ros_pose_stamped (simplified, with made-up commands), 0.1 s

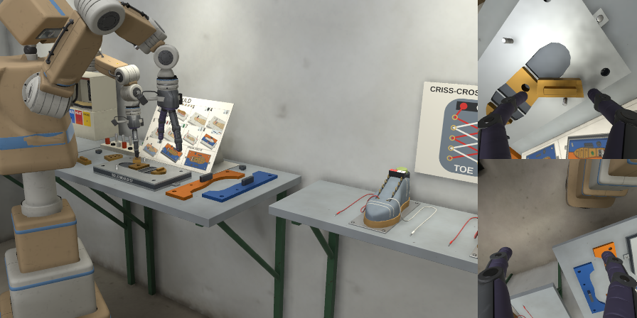R 327 -344 255, 0 0 -100, 0 100 0, 126, tips 0 -74 146, 0 74 147. L 393 227 75, -1 -14 -99, 26 96 -14, 88, tips 0 53 146, 0 -52 147. Base. Camera -139 -1639 593, 45 85 -28, 88 -47 0
right_pose: {position: {x: 0.3271, y: -0.3445, z: 0.2548}, orientation: {x: 0.000, y: -1.000, z: 0.000, w: 0.001}}
right_gripper: {position: 0.1261}
right_thumb: {thumb_x: 0.0000, thumb_y: -0.0744, thumb_z: 0.1461}
right_index: {index_x: 0.0000, index_y: 0.0736, index_z: 0.1467}
left_pose: {position: {x: 0.3931, y: 0.2268, z: 0.0753}, orientation: {x: 0.131, y: 0.989, z: -0.070, w: 0.004}}
left_gripper: {position: 0.0877}
left_thumb: {thumb_x: 0.0000, thumb_y: 0.0526, thumb_z: 0.1464}
left_index: {index_x: 0.0000, index_y: -0.0517, index_z: 0.1469}
base: {forward: 0.0000, left: 0.0000, turn_left: 0.000}

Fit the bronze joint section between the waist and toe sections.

right_pose: {position: {x: 0.3273, y: -0.3445, z: 0.2550}, orientation: {x: 0.000, y: -1.000, z: -0.001, w: 0.001}}
left_pose: {position: {x: 0.3939, y: 0.2273, z: 0.0608}, orientation: {x: 0.131, y: 0.989, z: -0.070, w: 0.005}}
left_gripper: {position: 0.0883}
left_thumb: {thumb_x: 0.0000, thumb_y: 0.0528, thumb_z: 0.1463}
left_index: {index_x: 0.0000, index_y: -0.0515, index_z: 0.1468}
base: {forward: -0.0001, left: 0.0000, turn_left: 0.000}
